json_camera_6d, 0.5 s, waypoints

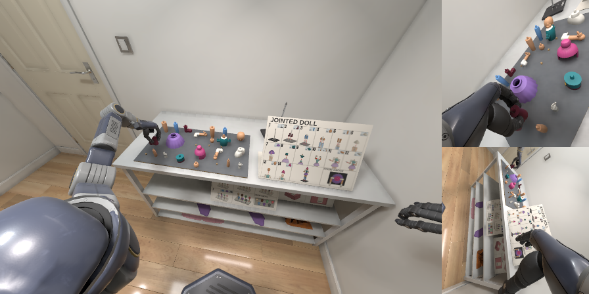R 456 200 305, 27 55 80, -62 -53 57, 96, tips 15 -12 123, 21 106 124, 4 106 125, -13 107 122, -28 104 102. L -360 -41 802, 0 74 68, -57 55 -60, 15, tips 15 -30 124, 23 -61 125, 6 -59 125, -10 -42 56, -22 -42 51. Base. Camera 608, 0 -74 -68
{"right": {"position": [0.456, 0.200, 0.305], "rotation": [-0.736, 0.647, -0.198, -0.622, -0.533, 0.573], "gripper": 0.096, "thumb": [0.015, -0.012, 0.123], "index": [0.021, 0.106, 0.124], "middle": [0.004, 0.106, 0.125], "ring": [-0.013, 0.107, 0.122], "little": [-0.028, 0.104, 0.102]}, "left": {"position": [-0.360, -0.041, 0.802], "rotation": [0.818, 0.386, -0.426, -0.575, 0.554, -0.602], "gripper": 0.015, "thumb": [0.015, -0.030, 0.124], "index": [0.023, -0.061, 0.125], "middle": [0.006, -0.059, 0.125], "ring": [-0.010, -0.042, 0.056], "little": [-0.022, -0.042, 0.051]}, "base": [0.000, 0.000, 0.000]}

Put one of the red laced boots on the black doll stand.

{"right": {"position": [0.456, 0.200, 0.305], "rotation": [-0.737, 0.647, -0.198, -0.622, -0.533, 0.573], "gripper": 0.096, "thumb": [0.015, -0.012, 0.123], "index": [0.021, 0.106, 0.124], "middle": [0.004, 0.106, 0.125], "ring": [-0.013, 0.107, 0.122], "little": [-0.028, 0.104, 0.102]}, "left": {"position": [-0.273, -0.092, 0.808], "rotation": [0.957, 0.193, -0.217, -0.291, 0.647, -0.705], "gripper": 0.000, "thumb": [0.016, -0.043, 0.121], "index": [0.022, -0.054, 0.123], "middle": [0.006, -0.053, 0.123], "ring": [-0.010, -0.042, 0.056], "little": [-0.022, -0.042, 0.051]}, "base": [0.000, 0.000, 0.000]}
